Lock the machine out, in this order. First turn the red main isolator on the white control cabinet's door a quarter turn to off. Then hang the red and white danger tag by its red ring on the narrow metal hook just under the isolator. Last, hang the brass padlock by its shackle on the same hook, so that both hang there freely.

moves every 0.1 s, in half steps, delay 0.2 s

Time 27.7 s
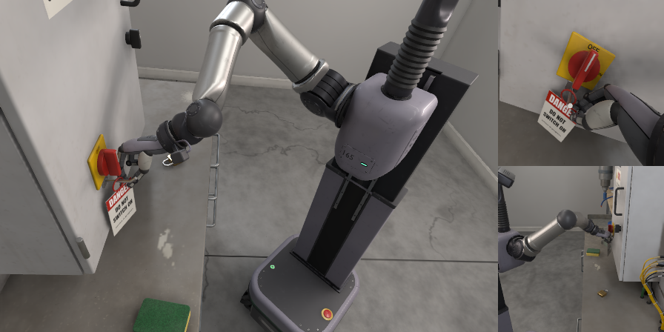C543 R454615357472590466405480524000t513533604i520545605m507542605r491536547e506553435

Rt500493500i500506500m501509500r500499502
Rt500495500m499508500r500499504
Rr500500505
Rr500499505
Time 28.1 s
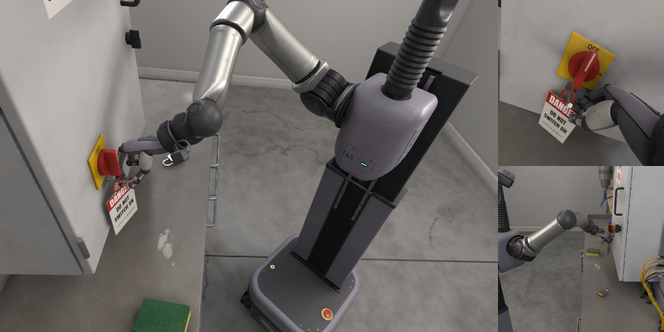C543 R454615357472590466405480524008t513529604i520550605m507549605r491535548e506553435

Rm499500500r500499504
Rr500499503
Rr500500502
hold
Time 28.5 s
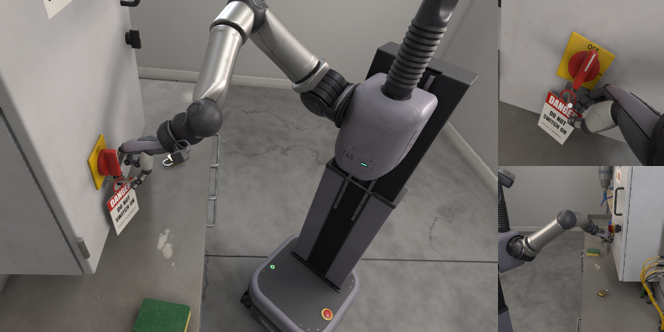C543 R454615357472590466405480524012t513527604i520552605m506553605r491534554e506553435

hold
hold
hold
hold
